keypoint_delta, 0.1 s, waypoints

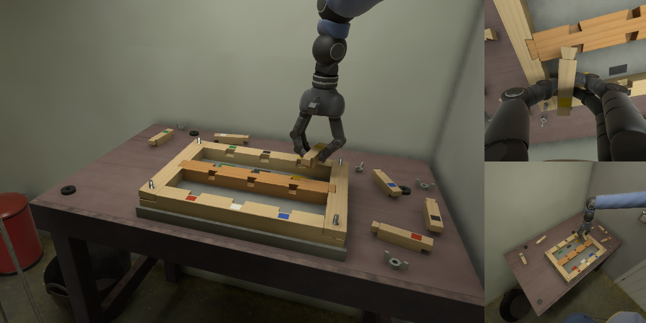R 203 370 799, 0 100 0, -84 0 54, 20, tips 0 -21 175, 15 22 178, -15 21 178. Base. Camera 499, 1 45 89, 100 -3 0

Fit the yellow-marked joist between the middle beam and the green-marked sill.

R470510515491500513509500487t500527487i500478491m500477491 B500500500
